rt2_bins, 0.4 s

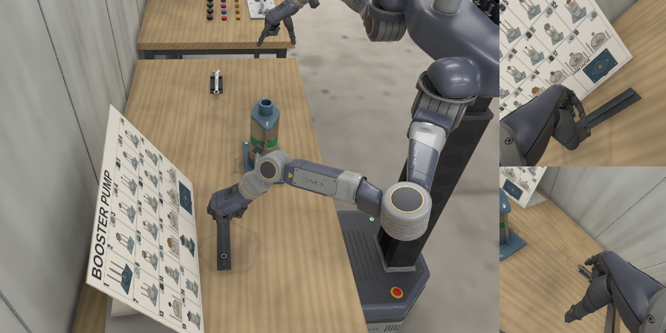R 397 -319 253, 0 0 -100, 100 9 0, 72, tips 15 -12 123, 15 105 124, 6 43 74, -10 40 66, -21 39 60. L 583 270 62, 0 0 -100, -100 1 0, 1, tips 17 -34 106, 19 -57 108, 7 -44 67, -10 -40 60, -20 -39 54. Base. Camera 588 984 959, -6 -71 -70, -100 7 2

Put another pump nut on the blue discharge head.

0 128 128 128 128 128 128 64 128 128 128 128 128 128 128 128 128 128 128 128 128 128 128 108 73 173 128 127 105 255 128 128 128 128 128 128 128 128 125 128 127 127 127 127 126 128 128 128
